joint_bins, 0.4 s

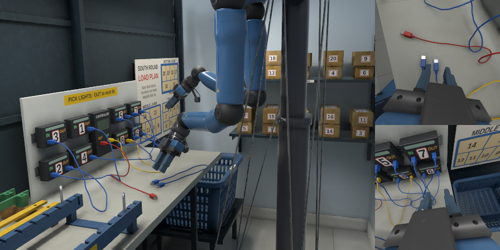R joints 18 -9 124 13 -72 -17, 505 -304 248, 70 0 -71, -1 -100 0, 34. L joints -42 -6 89 -39 -93 104, 382 133 60, 32 56 -76, 87 -49 0, 34. Torso joints 826. Base. Camera -189 1410 495, 33 -93 -19, -94 -33 -3

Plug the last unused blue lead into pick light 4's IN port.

128 128 128 128 128 128 92 126 129 127 129 126 131 92 128 128 128 128
